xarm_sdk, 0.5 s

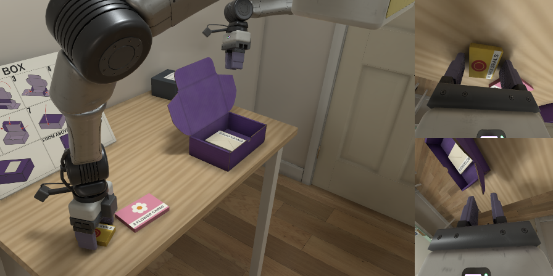R 376 -127 1001, -23 36 -90, 84 -39 -37, 28. L 289 522 817, 0 -1 -100, 41 -91 1, 70. Base. Camera -238 873 1408, 50 -71 -51, -80 -60 5
right.set_servo_cartesian([376.1, -127.5, 1000.7, -157.6, -12.4, 59.9])
right.set_gripper_position(249)
left.set_servo_cartesian([289.3, 522.0, 817.3, 179.6, 0.1, 24.3])
left.set_gripper_position(631)
base.move(0.0, 0.0, 0.0)

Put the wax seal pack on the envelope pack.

right.set_servo_cartesian([376.1, -127.3, 1000.5, -157.6, -12.4, 59.9])
left.set_servo_cartesian([290.0, 522.1, 813.0, 179.6, 0.1, 24.2])
left.set_gripper_position(418)
base.move(-0.1, 0.0, 0.0)
